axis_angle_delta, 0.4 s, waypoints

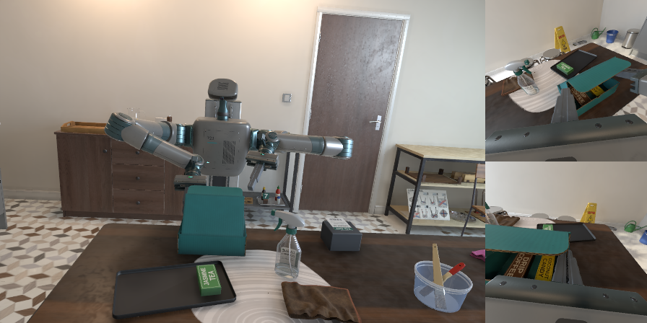R 667 -120 123, 90 -3 -44, -5 -100 -4, 2. L 619 121 211, 75 -35 -56, -43 -90 -1, 0. Base. Camera 1803 -9 617, -97 7 -25, 6 100 7

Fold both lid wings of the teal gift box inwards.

right position: 0.0 0.0 0.0; rotation: 0.91 0.33 0.24 0.2; gripper: 0.0
left position: 0.5 -9.6 2.6; rotation: 0.05 0.24 -0.97 7.3; gripper: 0.0
base: 0.0 0.0 0.0
